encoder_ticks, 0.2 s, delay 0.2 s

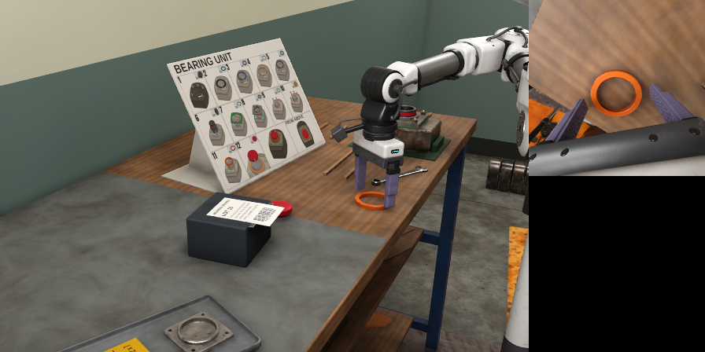R joints 43 101 -87 140 -80 83 10, 513 148 874, -1 0 -100, 100 -6 -1, 94. Torso joints 581. Base. Camera -357 868 1360, 82 -43 -38, -47 -88 0
2533,3195,1059,3638,1135,2998,2165,94,581,0,0,2048

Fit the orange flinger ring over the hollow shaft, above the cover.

2528,3191,1040,3642,1113,2990,2173,54,581,0,0,2048
